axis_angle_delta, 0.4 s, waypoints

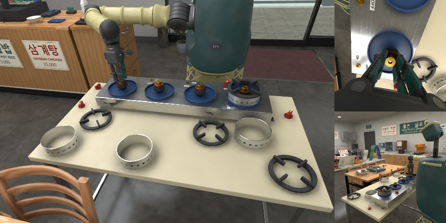R 505 -449 147, 0 0 -100, 100 -6 0, 25. Base. Camera 1365 29 665, -75 -22 -62, -23 97 -6

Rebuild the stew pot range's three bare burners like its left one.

position: 0.0 0.1 -0.1; rotation: -0.01 0.00 -1.00 48.2; gripper: 0.0
base: 0.0 0.0 0.0
